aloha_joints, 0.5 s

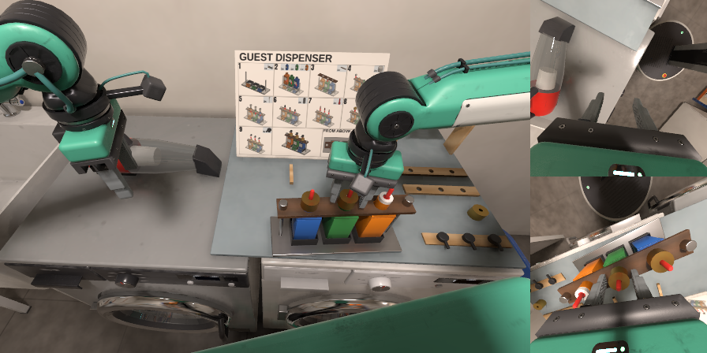R joints 118 59 -114 139 100 -80 101, 380 -234 168, -1 0 -100, 42 91 -1, 46. L joints 103 45 -84 124 -74 97 -8, 443 159 251, 0 0 -100, -100 -3 0, 54. Torso joints 631. Base. Camera 131 -16 569, 64 -13 -76, -20 -98 0
[1.796, 0.779, -1.470, 2.163, -1.294, 1.696, -0.136, 0.49, 2.059, 1.027, -1.984, 2.422, 1.748, -1.400, 1.766, 0.41, 0.631, 0.000, 0.000, 0.000]

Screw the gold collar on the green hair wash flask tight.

[1.796, 0.779, -1.469, 2.163, -1.294, 1.697, -0.136, 0.49, 2.010, 1.038, -1.930, 2.424, 1.739, -1.429, 0.570, 0.41, 0.631, 0.000, 0.000, 0.000]
